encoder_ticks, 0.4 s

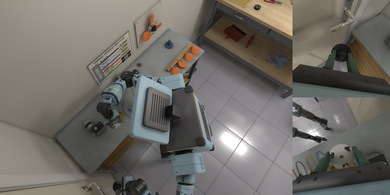R joints 99 29 -63 98 -84 100 -52, 471 -83 148, -18 29 -94, 87 50 -2, 67. L joints 88 78 -54 137 -118 77 55, 466 324 183, 65 -5 -76, -7 -100 0, 32. Torso joints 431. Base. Camera 247 269 1406, -1 -39 -92, -99 11 -3
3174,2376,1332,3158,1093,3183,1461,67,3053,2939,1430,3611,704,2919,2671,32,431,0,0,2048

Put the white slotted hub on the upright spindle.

3174,2378,1333,3159,1093,3183,1460,57,3054,2937,1431,3612,704,2922,2672,0,431,-12,-33,2004
